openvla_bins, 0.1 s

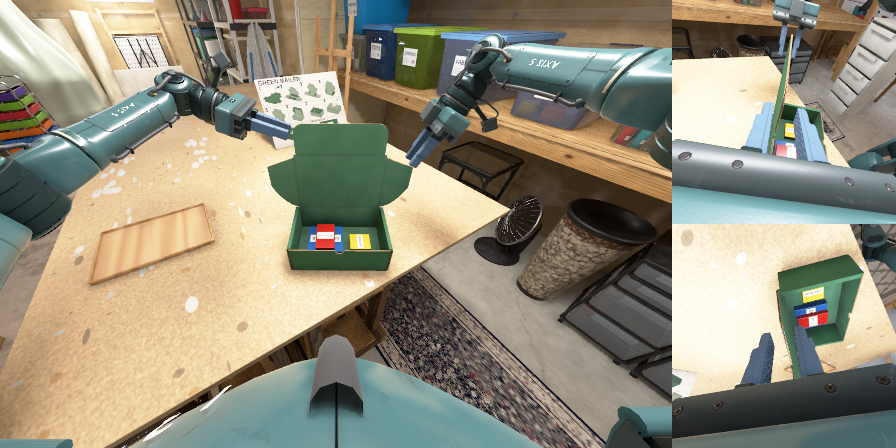R 182 -155 528, -44 66 61, 0 67 -74, 25. L -113 -203 485, 94 24 23, 0 69 -73, 25. Base. Head 0 43. Camera 473, 0 -73 -68

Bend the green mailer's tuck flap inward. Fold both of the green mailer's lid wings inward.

122 136 134 129 128 128 57 138 131 130 129 127 129 58 128 128 128 128 128
